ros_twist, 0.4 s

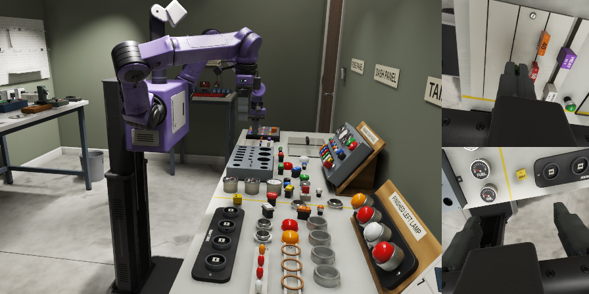R 431 -310 304, 0 0 -100, 0 -100 0, 94. L 421 370 77, 0 -1 -100, 100 0 0, 4. Base. Camera 535 -1384 520, -16 94 -29, 99 17 1

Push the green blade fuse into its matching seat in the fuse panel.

right_twist: {linear: {x: 0.000, y: 0.000, z: 0.000}, angular: {x: 0.00, y: 0.00, z: 0.00}}
right_gripper: {position: 0.094}
left_twist: {linear: {x: 0.014, y: 0.217, z: -0.017}, angular: {x: 0.00, y: 0.00, z: 0.00}}
left_gripper: {position: 0.000}
cmd_vel: {linear: {x: 0.000, y: 0.000}, angular: {z: 0.000}}
